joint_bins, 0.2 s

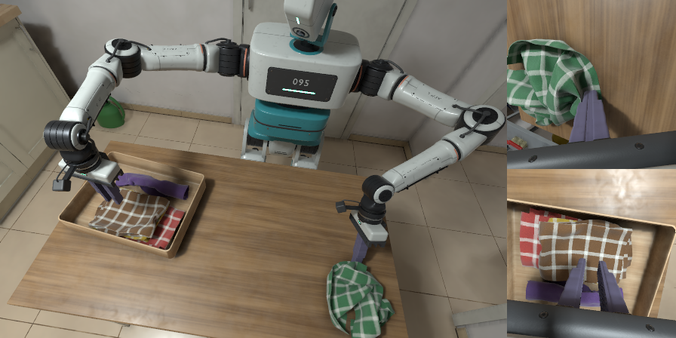R joints 112 61 -114 69 -79 90 13, 507 -491 129, 0 0 -100, -12 -99 0, 21. L joints 103 47 -123 109 -120 58 -7, 546 249 17, 47 7 -88, -87 -14 -47, 0. Torso joints 306. Base. Camera 829 -77 800, -59 -3 -80, -14 99 6

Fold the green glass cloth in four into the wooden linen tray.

128 128 128 128 128 128 128 42 128 130 128 133 125 130 131 0 128 128 128 128
